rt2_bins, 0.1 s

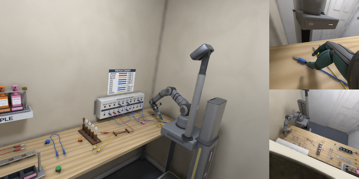R 372 -108 49, -41 -42 -81, -72 70 0, 15, tips 13 20 104, 13 58 105, 5 37 62. Base. Camera -503 1244 777, 68 -68 -26, -68 -73 11

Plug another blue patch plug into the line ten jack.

0 124 124 123 128 128 128 207 128 128 128 128 128 128 128 128 128 128 128 128
